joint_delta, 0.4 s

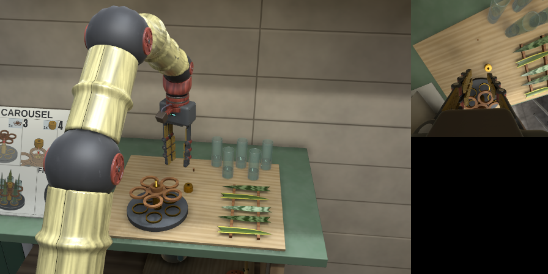R joints 29 33 7 82 1 59 14, 622 -320 976, -1 1 -100, -68 -73 0, 40. Torso joints 177. Camera -454 -66 1665, 83 -26 -49, -29 -96 1

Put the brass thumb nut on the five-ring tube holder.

R501497506496502502979500
